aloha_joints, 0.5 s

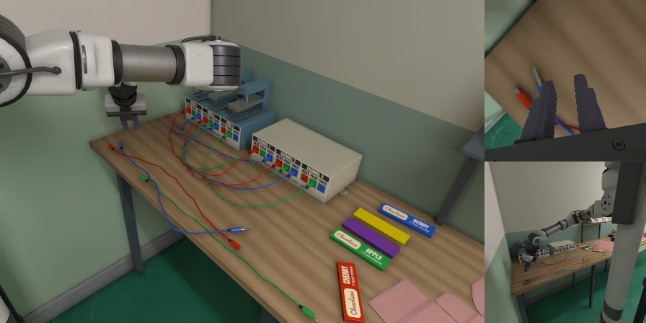R joints 17 82 -112 113 56 -59 50, 605 339 73, 20 30 -93, 84 -54 0, 20. Torso joints 679. Base. Camera 152 -550 631, 61 55 -58, 70 -71 6
[0.295, 1.425, -1.949, 1.975, 0.985, -1.035, 0.870, 0.18, 0.679, 0.000, 0.000, 0.000]

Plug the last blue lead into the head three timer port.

[0.270, 1.408, -1.977, 2.003, 0.976, -1.005, 0.776, 0.18, 0.679, 0.000, 0.000, 0.000]
